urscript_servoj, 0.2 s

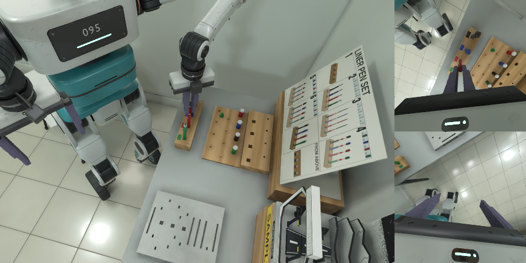R joints -17 133 38 133 -50 73 -122, 298 -224 261, 0 0 -100, 0 -100 0, 128. L joints 116 46 -117 127 -80 74 55, 353 180 144, 0 0 -100, 34 94 0, 14. Torso joints 368. Base. Camera 747 -195 817, -38 41 -83, 66 75 7
servoj([-0.2932, 2.3140, 0.6574, 2.3254, -0.8779, 1.2692, -2.1373]) # right
rq_move(0) # right
servoj([2.0270, 0.8086, -2.0431, 2.2124, -1.3924, 1.2867, 0.9567]) # left
rq_move(228) # left
set_torso([0.368])
set_base([0.000, 0.000, 0.0000])

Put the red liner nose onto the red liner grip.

servoj([2.0136, 0.8070, -2.0506, 2.2145, -1.4126, 1.2753, 0.9630]) # left
rq_move(255) # left
set_base([0.000, 0.000, 0.0003])
